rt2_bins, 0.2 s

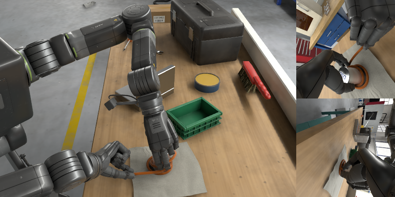R 469 197 865, 48 57 -66, -76 64 0, 0, tips 14 37 126, 16 54 126, 6 45 62, -10 43 56, -22 42 51. L 502 291 870, 8 25 -97, -80 59 8, 49, tips 14 -6 124, 24 -71 127, 7 -70 128, -11 -43 56, -22 -42 51. Camera 886 -175 1503, -56 59 -58, 73 68 0

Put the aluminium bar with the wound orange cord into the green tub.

0 126 129 130 129 126 131 254 128 128 128 128 128 128 128 128 128 128 128 128 128 128 128 129 129 127 128 128 169 164 128 128 128 128 128 128 128 128 128 128 128 128 128 128 128
